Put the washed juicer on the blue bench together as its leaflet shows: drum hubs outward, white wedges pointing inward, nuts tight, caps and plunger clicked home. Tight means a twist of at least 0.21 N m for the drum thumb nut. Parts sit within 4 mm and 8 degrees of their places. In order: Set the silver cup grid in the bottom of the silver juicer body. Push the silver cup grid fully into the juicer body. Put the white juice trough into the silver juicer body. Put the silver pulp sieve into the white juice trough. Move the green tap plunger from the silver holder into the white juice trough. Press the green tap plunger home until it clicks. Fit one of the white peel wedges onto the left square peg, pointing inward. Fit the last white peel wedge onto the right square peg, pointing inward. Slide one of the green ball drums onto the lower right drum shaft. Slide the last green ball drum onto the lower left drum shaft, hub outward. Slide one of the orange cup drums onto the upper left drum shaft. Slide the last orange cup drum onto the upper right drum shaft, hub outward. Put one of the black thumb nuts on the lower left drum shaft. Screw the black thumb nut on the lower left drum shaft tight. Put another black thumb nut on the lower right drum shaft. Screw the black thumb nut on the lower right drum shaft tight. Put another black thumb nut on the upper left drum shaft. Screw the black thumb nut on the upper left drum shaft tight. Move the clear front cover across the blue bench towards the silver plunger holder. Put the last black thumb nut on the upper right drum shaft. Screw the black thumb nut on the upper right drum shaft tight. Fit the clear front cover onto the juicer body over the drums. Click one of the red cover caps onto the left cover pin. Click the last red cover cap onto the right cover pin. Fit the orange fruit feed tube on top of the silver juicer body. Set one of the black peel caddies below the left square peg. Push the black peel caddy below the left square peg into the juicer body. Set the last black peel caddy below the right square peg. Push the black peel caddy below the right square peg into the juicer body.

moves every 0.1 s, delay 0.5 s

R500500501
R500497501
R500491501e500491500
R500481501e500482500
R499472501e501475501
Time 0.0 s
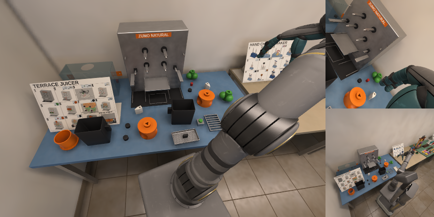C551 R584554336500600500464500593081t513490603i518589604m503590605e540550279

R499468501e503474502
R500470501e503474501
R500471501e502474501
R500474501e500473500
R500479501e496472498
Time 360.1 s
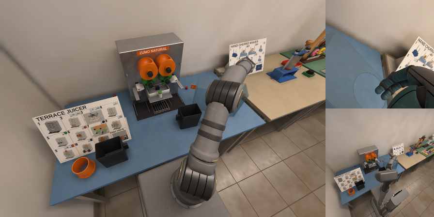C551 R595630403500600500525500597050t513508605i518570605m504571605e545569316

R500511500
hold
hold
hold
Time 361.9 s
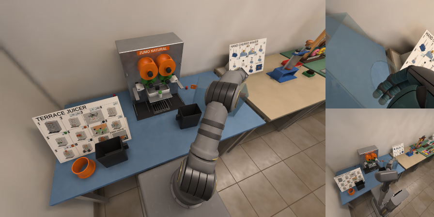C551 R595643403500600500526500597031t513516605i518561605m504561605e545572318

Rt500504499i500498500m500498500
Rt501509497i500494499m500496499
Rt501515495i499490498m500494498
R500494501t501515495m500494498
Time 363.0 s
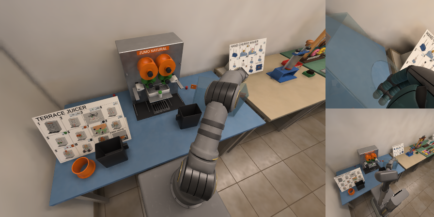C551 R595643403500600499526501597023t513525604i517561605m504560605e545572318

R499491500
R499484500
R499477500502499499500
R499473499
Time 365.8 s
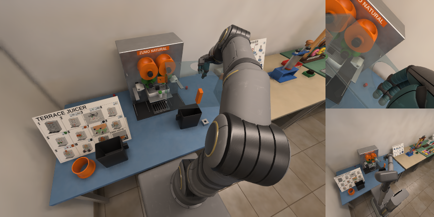C551 R541589367502600500486500599022t514525604i518561605m503560605e529548266

R472503525500495500500
R479501525
R486499522501498501500
R491499518
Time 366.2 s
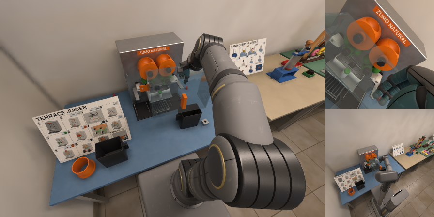C551 R521592364502600500474501597022t513525604i518560605m503560605e529549261

R495498512
hold
hold
hold
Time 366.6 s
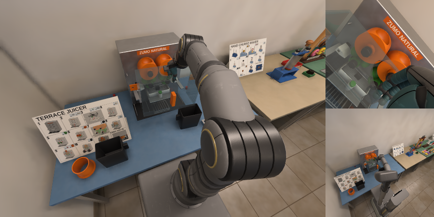C551 R510595370503600499469502595022t513525604i518560605m503560605e527548269

hold
R499498503501498501500
R497498508502497502500
R494498517
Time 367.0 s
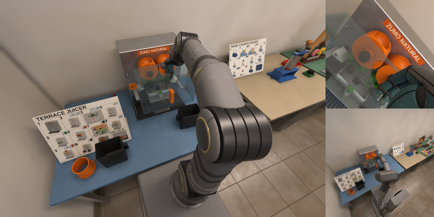C551 R508595375502600500468501595022t513525604i518560605m503560605e527548273

R491498525
R488498533
R487499537
R486500537
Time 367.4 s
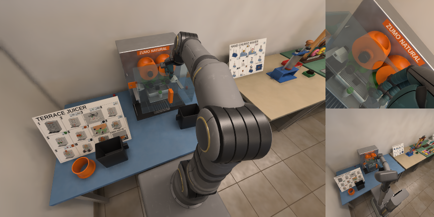C551 R507595375502600500467501595022t513525604i518560605m503560605e526548274

R487501536500500500500
R488501532
R490502527500500500500
R493503521
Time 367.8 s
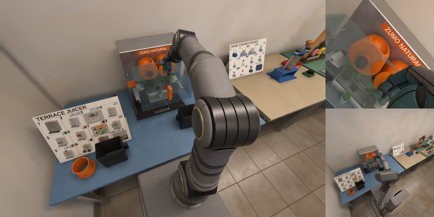C551 R505595382500600501465500594022t513525604i518560605m503560605e525549281

R495503516500500500500
R496502511
R497501507
R499501504
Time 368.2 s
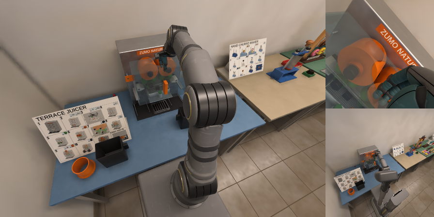C551 R500596394501600500465500594022t513525604i518560605m503560605e523552293

hold
hold
hold
R500498502499500499500
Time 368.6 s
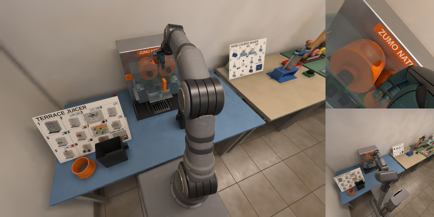C551 R498598400501600499465501594022t513525604i518560605m503560605e521555300

R499498505498500499500
R498498506
R498498507
R498498506
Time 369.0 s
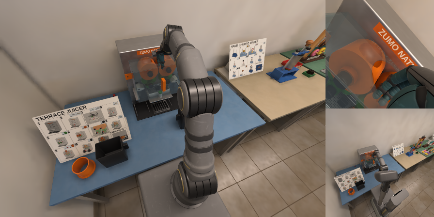C551 R498599401501600499465501594022t513525604i518560605m503560605e521556301

R498499506500500500500
R498498506t500514496
R498498506
R498498506
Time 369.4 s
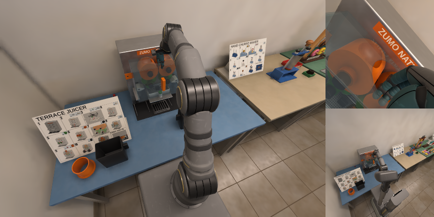C551 R497599403502600497465503594022t513525604i518560605m503560605e520557303

R498498506
hold
R500499503
hold
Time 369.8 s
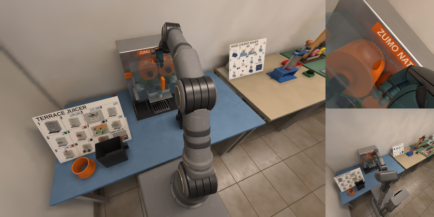C551 R496599405502600497465504594022t512525604i518560605m503559605e520558305

hold
hold
R499499502500501500500
R498499504499501499500
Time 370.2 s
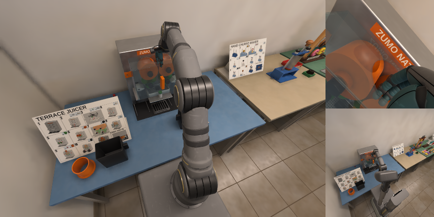C551 R496599406502600497465504594022t512525604i517559605m503559605e519560307

R497500505500501499500
R497500506501501500500
R498501505502500501500
R499501505502500501500t502515496m500496499
hold
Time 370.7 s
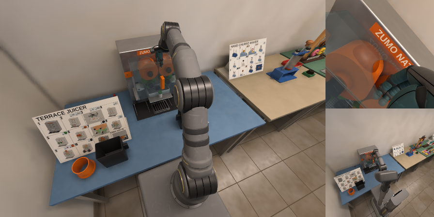C551 R496599407502600497466504594022t512525604i517559605m503559605e519560308

hold
R500501502501500500500
hold
hold
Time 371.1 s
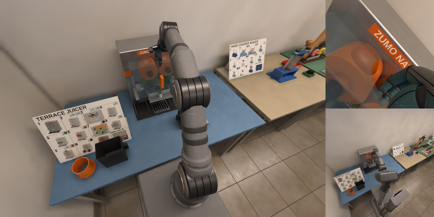C551 R495599409502600497467503594021t512525604i517559605m503559604e518561310

hold
Rt501508498i500497499m500499500
R500500501t501500500i500499500m500499500
Rt500499500i500501500m500501500
Rt500499500i500502500m500502500
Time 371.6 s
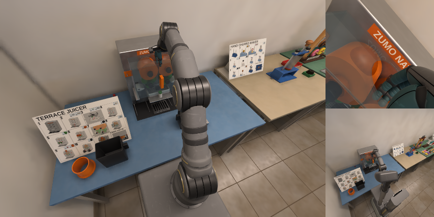C551 R495599409502600499467502594022t512524605i517558605m503558605e518561310

Rt500499500i500502500m500503500
Rt500498500i500503500m500503500
Rt500489499i500509500m500508500
Rt501489499i500508500
Rt501493499i500504500m500504500
Rt501498500m500501500
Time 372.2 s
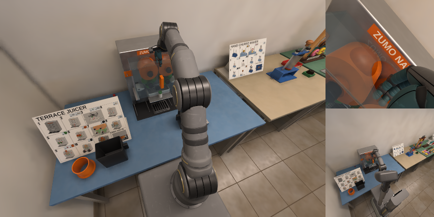C551 R495599409502600499467502594026t512521605i517560605m503560605e518561309

hold
hold
R500499502
R499499503
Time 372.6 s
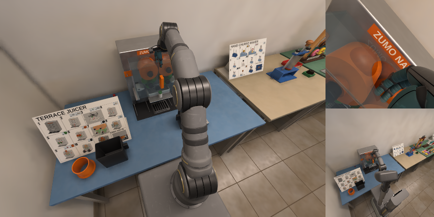C551 R495599409502600499467502594043t512512604i518568605m503567605e519561309

R499495503
R499490502
R500485501
R501484501
R501484501
R501485500
